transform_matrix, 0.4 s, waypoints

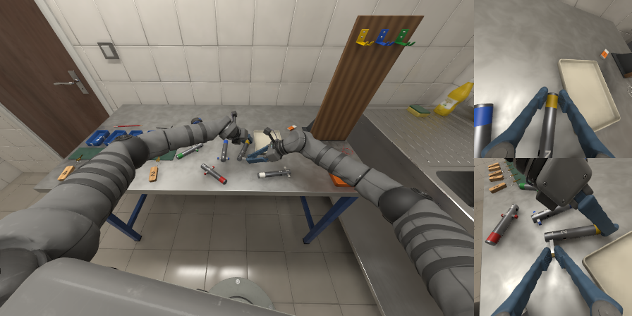R 633 54 22, 13 74 -66, 99 -17 0, 6. L 764 89 27, 63 -30 -72, -16 -95 26, 23. Head 11 46. Camera 99 16 578, 68 13 -72, 19 -98 0
right matrix: 0.107 0.986 0.126 0.633 0.651 -0.165 0.741 0.054 0.751 0.002 -0.660 0.022; gripper: 0.006
left matrix: 0.762 -0.161 0.627 0.764 0.045 -0.953 -0.300 0.089 0.646 0.256 -0.719 0.027; gripper: 0.023
head: 0.193 0.802

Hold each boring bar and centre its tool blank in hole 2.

right matrix: 0.113 0.985 0.131 0.631 0.650 -0.174 0.740 0.030 0.752 0.001 -0.660 0.022; gripper: 0.000
left matrix: 0.762 -0.159 0.627 0.764 0.047 -0.954 -0.298 0.089 0.645 0.256 -0.720 0.027; gripper: 0.012
head: 0.194 0.801
